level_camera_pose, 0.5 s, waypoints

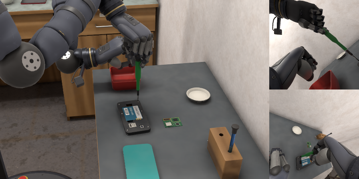R 6 467 831, -2 99 -13, 90 -4 -44, 2, tips 16 35 124, 16 59 125, 6 45 63, -10 43 56, -22 42 50. L 16 527 945, 85 49 19, -51 86 6, 0, tips 21 -44 80, 18 -48 125, 6 -43 74, -10 -40 67, -22 -39 60. Base. Camera 1489, 0 56 83, 100 1 0
R502617458498599487590496456002t500500500i500500500m500500500r500500500l500500500 L504632486585549519449586506000t500500500i500500500m500500500r500500500l500500500 B500500500

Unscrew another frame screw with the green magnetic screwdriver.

R502617458498599487590496456000t501517494i503482493r500499500 Lt500500499m500500501 B501500500
